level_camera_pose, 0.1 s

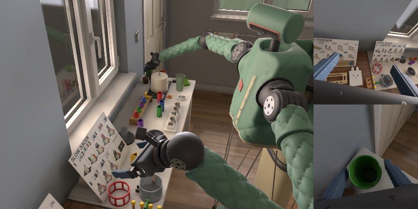R -62 1141 2298, -34 78 53, 84 0 54, 76. L -73 573 595, -68 57 46, 51 -10 86, 110. Base. Camera 1230, 0 55 84, 100 -1 0
R485785825466578553584500554076 L482643399432557546551490586110 B500500500

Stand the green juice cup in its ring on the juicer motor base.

R485785825466578553584500554053 L482643399432556547551490586110
